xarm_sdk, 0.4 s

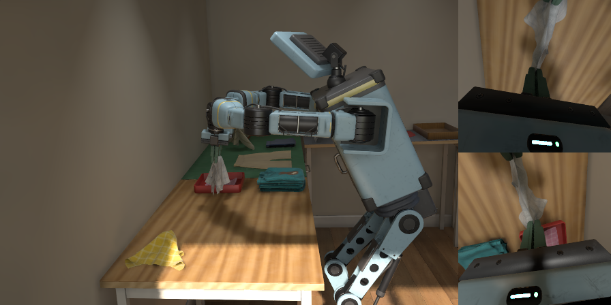R 595 -133 1000, 15 9 -98, 99 -2 15, 2. L 593 -17 998, 13 -7 -99, -99 1 -13, 3. Base. Camera 293 1742 1430, 13 -97 -22, -99 -12 -6
right.set_servo_cartesian([594.7, -133.3, 999.5, 171.3, -5.1, 89.5])
right.set_gripper_position(14)
left.set_servo_cartesian([593.4, -17.3, 997.9, -172.5, -3.9, -91.3])
left.set_gripper_position(24)
base.move(0.0, 0.0, 0.0)

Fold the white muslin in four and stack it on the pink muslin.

right.set_servo_cartesian([594.9, -133.7, 999.3, 171.3, -5.1, 89.4])
right.set_gripper_position(2)
left.set_servo_cartesian([593.7, -17.7, 997.7, -172.5, -3.9, -91.4])
left.set_gripper_position(13)
base.move(9.2, -64.5, 0.0)
